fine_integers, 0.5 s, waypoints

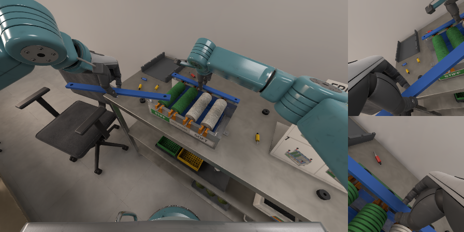R 628 -132 967, 2 -1 -100, 82 -58 2, 7, tips 15 32 124, 15 63 125, 6 45 62. L 464 179 1083, 0 0 -100, -99 15 0, 8, tips 15 -31 124, 15 -62 125, 7 -45 63. Base. Head 0 52. Camera 143 0 1358, 62 0 -78, 0 -100 0
62780,-13194,96744,27757,14405,186,725,1497,3210,12373,1532,6338,12480,649,4531,6221,46444,17901,108293,-20507,23743,-40,756,1495,-3076,12403,1530,-6186,12550,653,-4478,6299,0,0,0,-15,9009

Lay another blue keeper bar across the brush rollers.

62770,-13200,95556,27754,14410,179,0,1648,4776,11825,1783,4668,11904,648,4535,6214,46434,17897,108318,-20508,23742,-41,0,1633,-4870,11837,1836,-4365,11921,650,-4485,6296,1,-1,0,-18,9008
